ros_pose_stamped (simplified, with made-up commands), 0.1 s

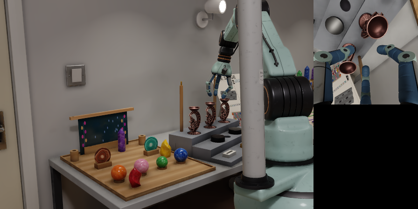R 535 -322 225, 13 15 -98, 94 30 17, 52, tips 0 -34 147, 30 17 147, -29 17 146. Base. Camera -535 857 469, 78 -60 -18, -62 -79 -2
pose: {position: {x: 0.5348, y: -0.3217, z: 0.2254}, orientation: {x: 0.582, y: 0.807, z: 0.099, w: 0.007}}
gripper: {position: 0.0517}
thumb: {thumb_x: 0.0000, thumb_y: -0.0339, thumb_z: 0.1468}
index: {index_x: 0.0296, index_y: 0.0169, index_z: 0.1467}
middle: {middle_x: -0.0290, middle_y: 0.0166, middle_z: 0.1462}
base: {forward: 0.0000, left: 0.0000, turn_left: 0.000}

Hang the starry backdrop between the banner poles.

pose: {position: {x: 0.5457, y: -0.2704, z: 0.2343}, orientation: {x: 0.569, y: 0.817, z: 0.094, w: 0.009}}
gripper: {position: 0.0397}
thumb: {thumb_x: 0.0000, thumb_y: -0.0302, thumb_z: 0.1458}
index: {index_x: 0.0251, index_y: 0.0142, index_z: 0.1457}
middle: {middle_x: -0.0245, middle_y: 0.0142, middle_z: 0.1452}
base: {forward: 0.0000, left: 0.0001, turn_left: 0.000}
